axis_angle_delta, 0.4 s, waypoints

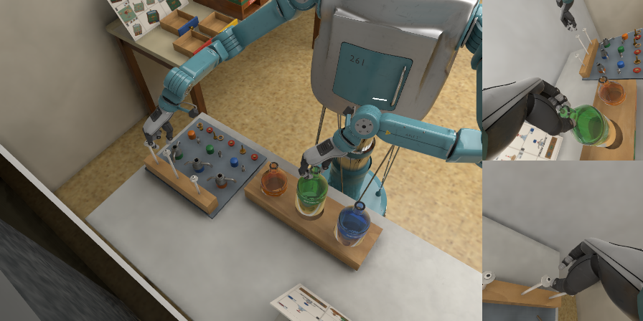R 534 -507 1022, 4 -3 -100, 85 -52 5, 12, tips 15 28 125, 15 66 126, 6 44 74. L 427 -30 1039, 1 -1 -100, -69 73 -1, 21, tips 16 -26 125, 25 -62 126, 6 -62 125. Base. Camera 970 132 1896, -46 -35 -82, -50 86 -9

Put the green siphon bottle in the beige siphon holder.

right position: -0.1 0.0 0.0; gripper: 1.2; thumb: 0.0 0.0 0.0; index: 0.0 0.0 0.0; middle: 0.0 0.0 0.0
left position: -0.8 -0.4 -3.2; rotation: -0.43 -0.65 -0.62 0.1; gripper: 0.7; thumb: 0.3 -2.7 -0.9; index: -0.3 1.5 -0.5; middle: 0.0 1.0 -0.5
base: 0.0 0.0 0.0
